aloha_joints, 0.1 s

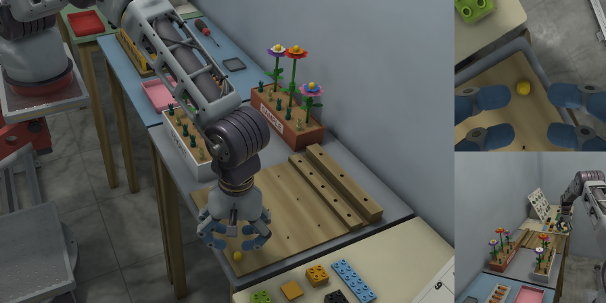R joints 70 60 63 0 58 138, 528 -677 64, 0 2 -100, -88 48 1, 27, tips 18 -22 131, 18 21 131, -18 21 130, -18 -21 131. Torso joints 408. Base. Camera 286 -1161 734, 33 69 -64, 90 -43 0
[1.225, 1.044, 1.101, 0.008, 1.014, 2.409, 0.21, 0.018, -0.022, 0.131, 0.018, 0.021, 0.131, -0.018, 0.021, 0.130, -0.018, -0.021, 0.131, 0.408, 0.000, 0.000, 0.000]

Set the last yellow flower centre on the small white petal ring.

[1.233, 1.090, 1.031, 0.003, 1.030, 2.434, 0.22, 0.018, -0.022, 0.131, 0.018, 0.021, 0.131, -0.018, 0.021, 0.130, -0.018, -0.021, 0.131, 0.408, 0.000, 0.000, 0.000]
